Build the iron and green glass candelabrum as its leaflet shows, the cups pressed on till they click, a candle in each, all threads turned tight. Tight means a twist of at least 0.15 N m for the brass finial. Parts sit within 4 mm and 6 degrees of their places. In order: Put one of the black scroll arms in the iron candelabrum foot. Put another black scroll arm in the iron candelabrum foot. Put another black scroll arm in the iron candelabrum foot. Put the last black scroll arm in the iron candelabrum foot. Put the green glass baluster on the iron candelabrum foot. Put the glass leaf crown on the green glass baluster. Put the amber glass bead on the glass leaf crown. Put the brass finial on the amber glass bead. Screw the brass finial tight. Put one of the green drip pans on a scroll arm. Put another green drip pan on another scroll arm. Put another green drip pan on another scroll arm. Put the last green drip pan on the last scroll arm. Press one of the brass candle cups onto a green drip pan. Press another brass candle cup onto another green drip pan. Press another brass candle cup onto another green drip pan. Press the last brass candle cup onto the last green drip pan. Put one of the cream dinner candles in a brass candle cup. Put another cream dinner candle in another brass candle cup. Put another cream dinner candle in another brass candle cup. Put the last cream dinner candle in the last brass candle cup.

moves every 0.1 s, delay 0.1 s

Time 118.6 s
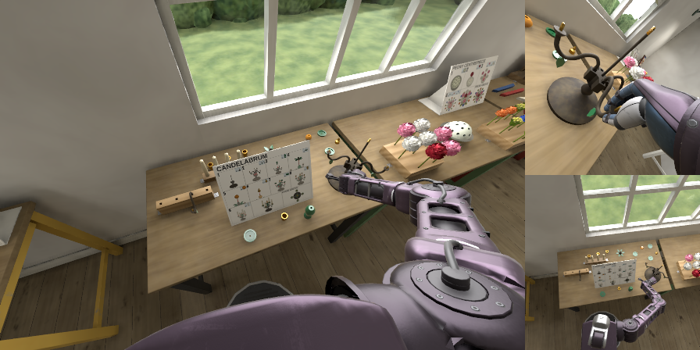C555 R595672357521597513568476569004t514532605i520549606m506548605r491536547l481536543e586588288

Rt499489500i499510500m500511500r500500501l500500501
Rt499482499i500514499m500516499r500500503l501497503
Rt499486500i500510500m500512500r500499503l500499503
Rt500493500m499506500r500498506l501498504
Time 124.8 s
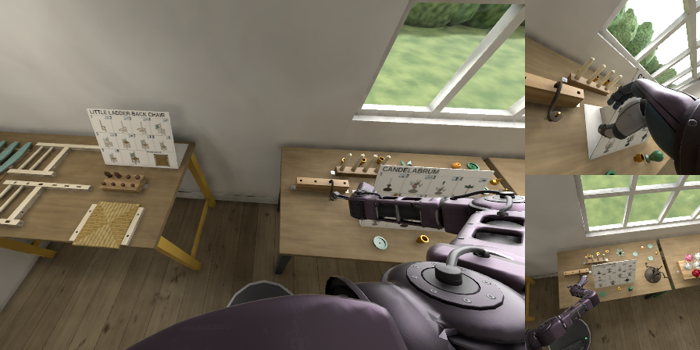C555 R589662337518597519560474576036t513515605i520564605m505564605r491534555l482533550e600578277

R473523520502495500500
R481519513501497500500
R488515507501498500500
R494507502
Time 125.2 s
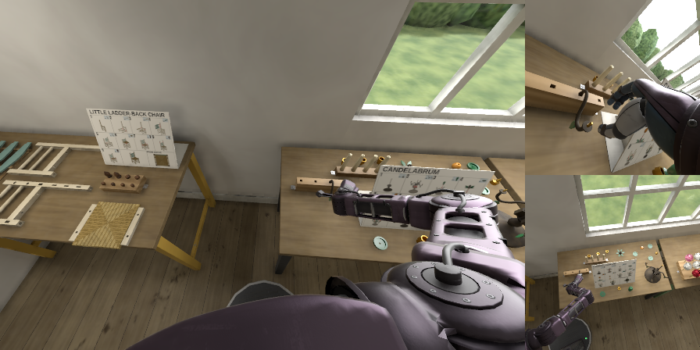C555 R579670344516596522555473579036t513515605i520564605m505564605r491534555l482533550e592587282

hold
R499500500
hold
hold
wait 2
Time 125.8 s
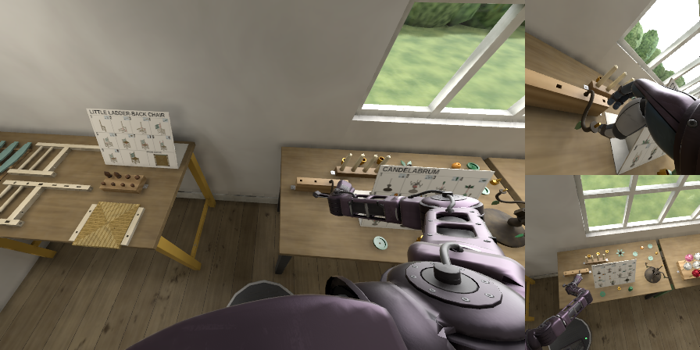C555 R577673346516596522555473579036t513515605i520564605m505564605r491534555l482533550e590589283

R500509499
R501519499
R501529499499500500500e485515503
R500531500e481518504
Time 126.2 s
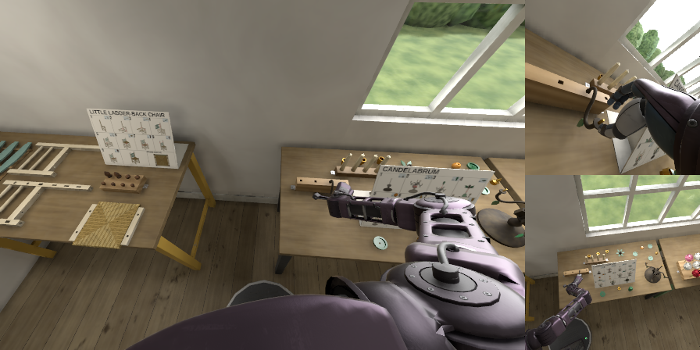C555 R578676346516596522555473579036t513515605i520564605m505564605r491534555l482533550e588591283

R499527500e482517503
R499520499
R499510498
hold
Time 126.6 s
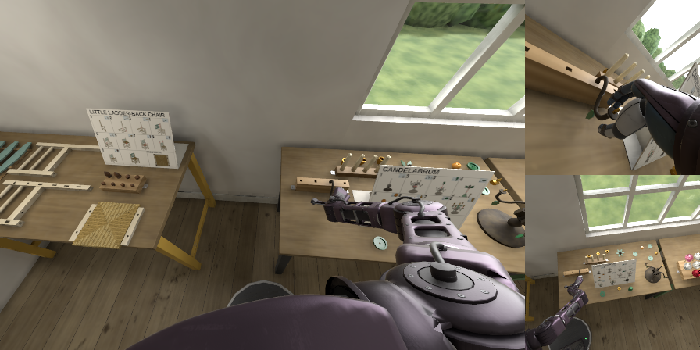C555 R578688346515596521555474579036t513515605i520564605m505564605r491534555l482533550e582597284

hold
hold
R499500500
hold
Rt500505500i500495500m500496500
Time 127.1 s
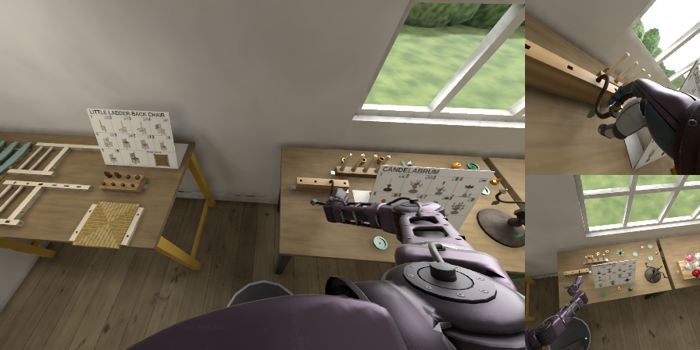C555 R578688346515596521555474579036t513515605i520564605m505564605r491534555l482533550e581598284

hold
Rt500505500i500495500m500496500
Rt500505500i500495500m500496500
Rt500504500i500495500m500496500
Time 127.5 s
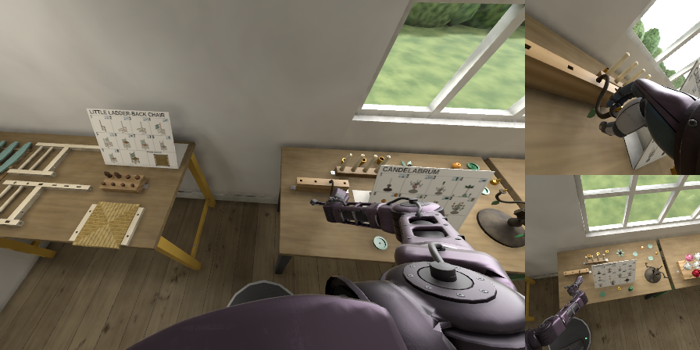C555 R578688346515596521555474579027t513520605i520558605m505560605r491534555l482533550e581598284

Rt500505500i500495500m500496500
Rt500504500i500495500m500496500
Rt500504500i500495500m500496500
Rt500505500i500495500m500496500
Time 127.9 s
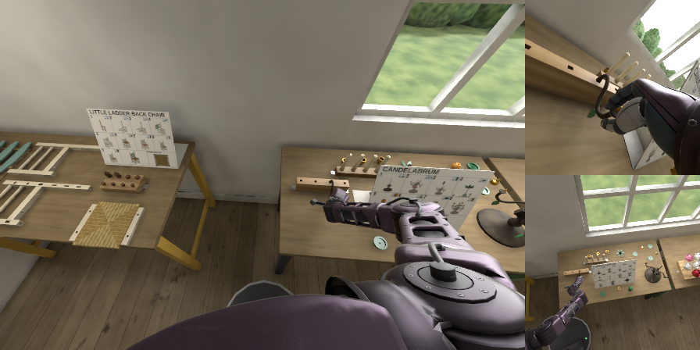C555 R578688346515596521555474579016t513525605i520552605m505555605r491534555l482533550e581598284

Rt500505500i500495500m500496500
Rt500505500i500494500m500496500
Rt500505500i500500499m500496501
Rt500505500m500496500
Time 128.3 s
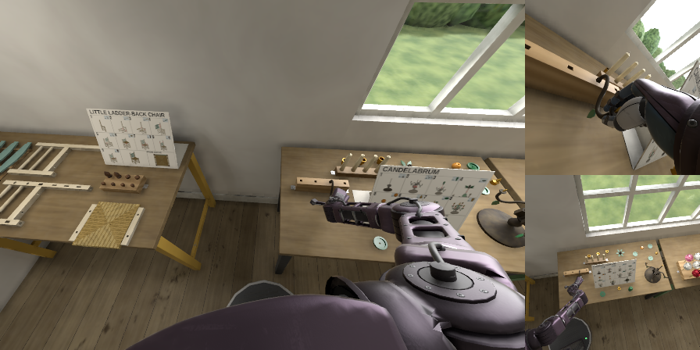C555 R578688346516596521555474579006t513531605i520548606m505550605r491534555l482533550e581598284

Rt500502499i499497499m500500499
Rt500506498i499494499m500497498
Rt500509496i499491498m500495497r500500498l501500498
hold
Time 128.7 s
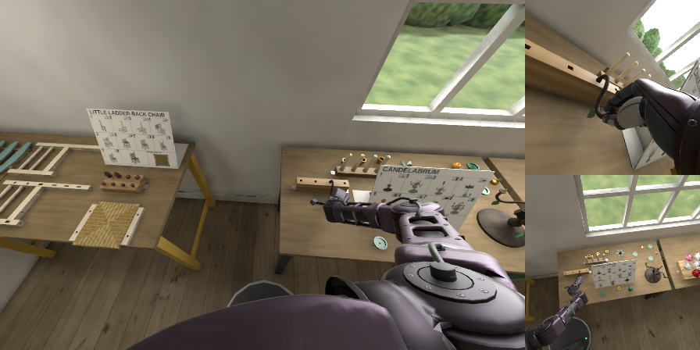C555 R578688346515596521555474579003t513532605i520547606m505549605r491534555l482533550e581598284

Ri499494499r500500498
Rt501509497r500500498l501500498
Ri498495498r500500498
Rt501510497i498493497m500495498r500500498l500500498
R499498499t501512496m500494498r500500498l500500498
R500494499m500494497r500500498
R500489499t501513495r500500498l500500498
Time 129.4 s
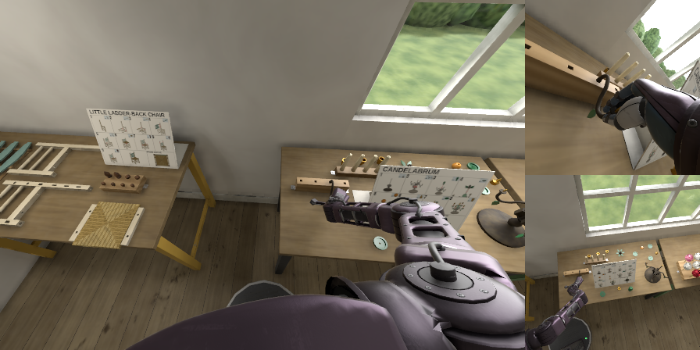C555 R578688346515597521555474579002t513533604i521545605m505549605r492534551l482533546e581598284

R500485499r500501498l500501498
R498483498
R499482499
R499481500t501512495r500501499l500501499
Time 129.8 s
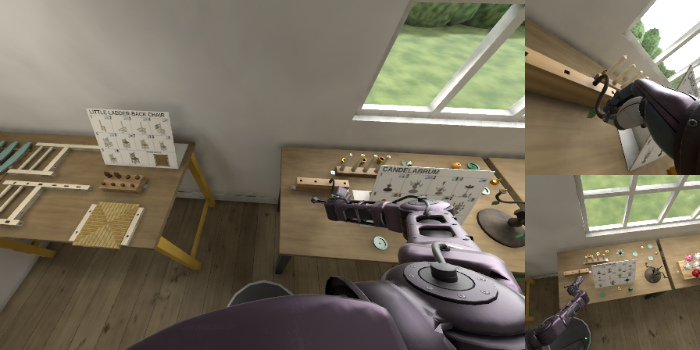C555 R578684345516596521555474579001t513533604i521546605m506549605r492535548l482533544e584595283

R500480500
R499479500
R498475500
R497471501501499500500e513481500
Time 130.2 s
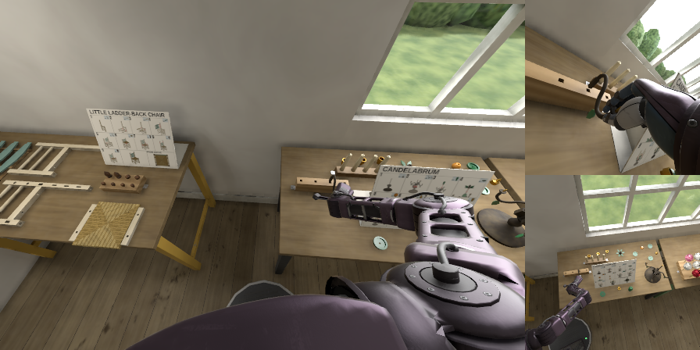C555 R578676346515596521555474580002t513533604i521545605m506549605r492536548l482534543e589591283

R490464508500495500500
R481458517500491500500
R472451527500485500500
R468448531500481500500
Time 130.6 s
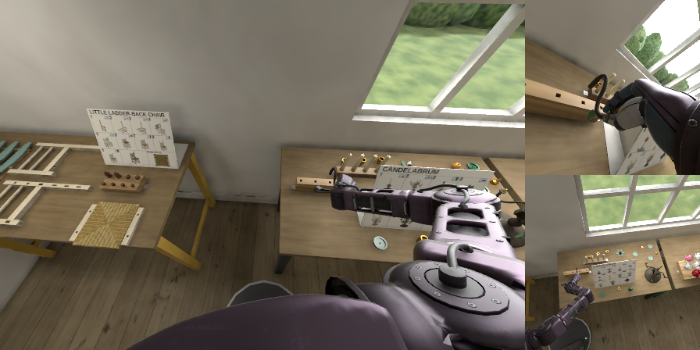C555 R574664349514596522550474582001t513533604i521545605m506549605r492536548l482534543e593583284

R466449532500480501500
R467453531500481501500e500479512
R471460527500484500500
R475468523500488500500
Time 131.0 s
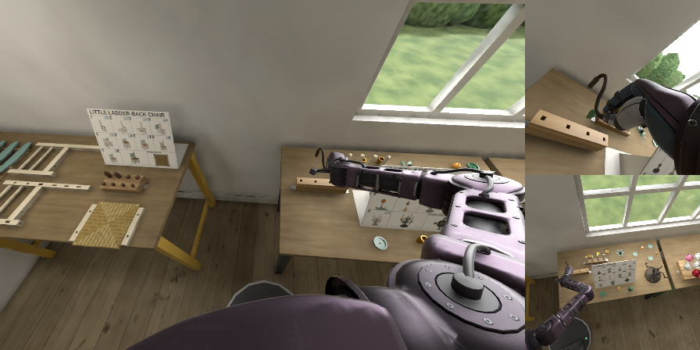C555 R562645361508597524529474592001t513533604i521545605m506549605r492536548l482534543e595575287

R481479517500493500500
R486488512500496500500
R492494506
R496497502501499501500
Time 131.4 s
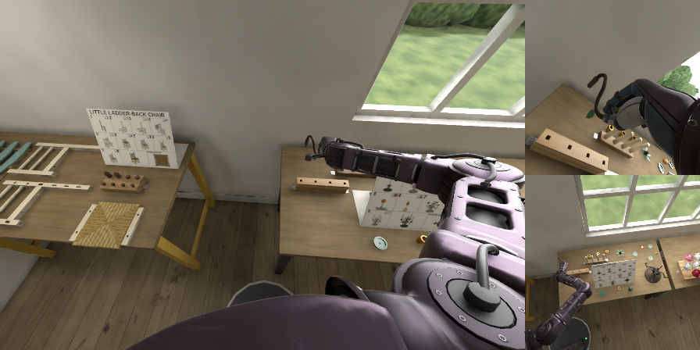C555 R555636368505597525517475595001t513533604i521545605m506549605r492536548l482534543e592572291

hold
hold
hold
hold
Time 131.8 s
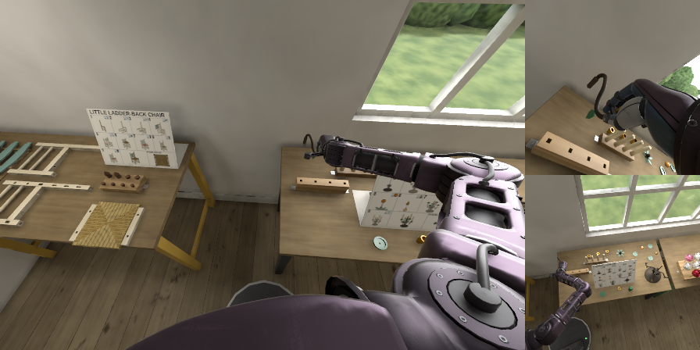C555 R554635369504597525516474595001t513533604i521545605m506549605r492536548l482534543e592572291

hold
Rt502513496m499493497r500501499l500501500 B500498500
B499495500
B498491500
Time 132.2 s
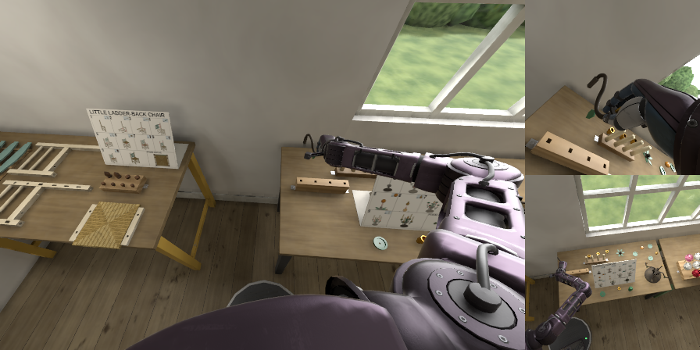C555 R554635369504597525516474595001t513533604i521545605m505549605r492536547l482535543e592572291

B497487500
B497484500
B497480500
B496477500
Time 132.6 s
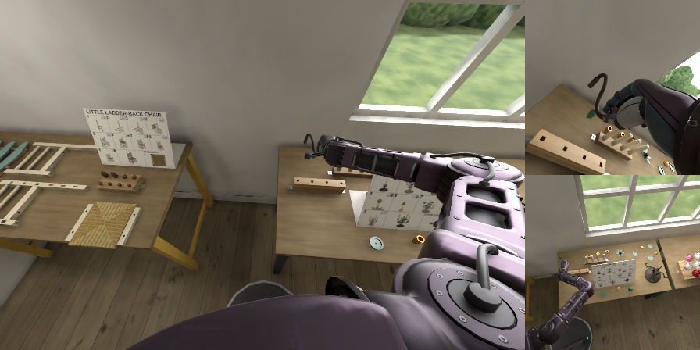C555 R555636369504597525517474595001t513533604i521545605m505549605r492537547l482535543e594572291

B495473500
B494470500
B494466500
B493463500
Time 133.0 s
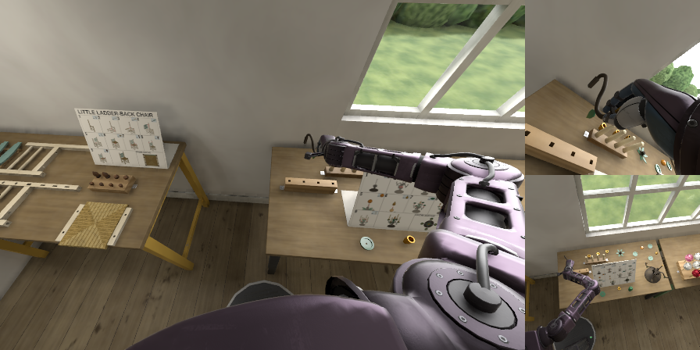C555 R554636369504597525517474595001t513533604i521545605m505549605r492537547l482535543e593572291

B493460500
B492458500
B492455499
B491452499
